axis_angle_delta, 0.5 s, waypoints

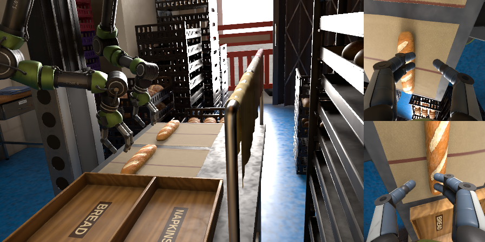R 186 -151 76, 21 0 -98, 98 -1 21, 36, tips 0 -26 145, 12 27 146, -12 26 146. L 170 153 77, 20 1 -98, -98 0 -20, 35, tips 0 26 145, 12 -26 146, -12 -26 146. Base. Camera 717 -1063 470, -29 91 -29, 96 28 -8

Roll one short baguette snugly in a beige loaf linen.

right position: -3.3 -3.5 -1.1; rotation: -0.02 1.00 0.02 3.1; gripper: 3.6; thumb: 0.0 -0.1 0.0; index: 0.0 0.0 0.1; middle: 0.0 -0.1 0.0
left position: -2.3 -7.8 -0.8; rotation: -0.09 1.00 0.00 3.8; gripper: 3.6; thumb: 0.0 0.1 0.1; index: 0.0 0.0 0.1; middle: 0.0 0.0 0.0
base: 0.0 0.0 0.0
